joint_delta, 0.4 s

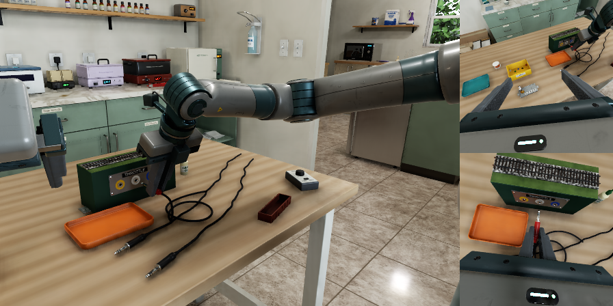R joints 73 8 -78 90 -136 97 86, 700 36 63, 46 -9 -88, -19 -98 0, 12. L joints 10 52 33 128 -98 90 -2, 525 436 254, 72 -40 -56, -47 -88 3, 128. Torso joints 657. Camera 160 551 391, 52 -80 -31, -83 -55 2

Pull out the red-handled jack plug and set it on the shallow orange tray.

R519479509469534479434488
